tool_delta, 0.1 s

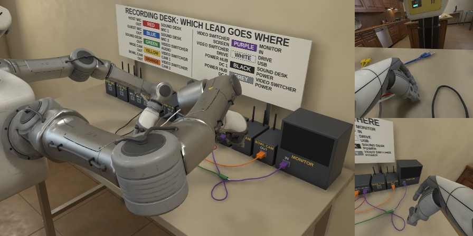R 140 518 876, -6 91 42, 99 0 12, 10, tips 17 32 122, 18 69 124, 7 47 80, -11 43 71. L -177 747 1261, -42 91 5, 13 0 99, 0, tips 19 -43 122, 19 -58 123, 7 -47 71, -10 -44 62. Base. Camera 1609, 0 45 89, 100 0 0

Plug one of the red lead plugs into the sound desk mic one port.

R500500500500500500499t500500500m500500500r500500500 L512500506500500500500t502480490i504518488m500499497r499499498
